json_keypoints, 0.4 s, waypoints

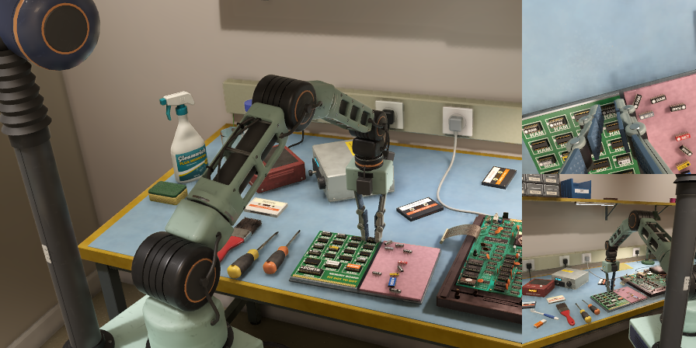R 657 35 865, 0 0 -100, 27 -96 0, 19. Base. Camera -585 -769 1815, 65 60 -46, 63 -77 -10
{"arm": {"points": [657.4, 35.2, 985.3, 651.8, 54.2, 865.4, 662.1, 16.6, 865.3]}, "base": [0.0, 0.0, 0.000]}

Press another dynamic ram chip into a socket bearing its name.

{"arm": {"points": [657.6, 35.2, 962.5, 654.4, 45.2, 842.5, 659.7, 25.8, 842.5]}, "base": [-0.1, 0.0, 0.000]}
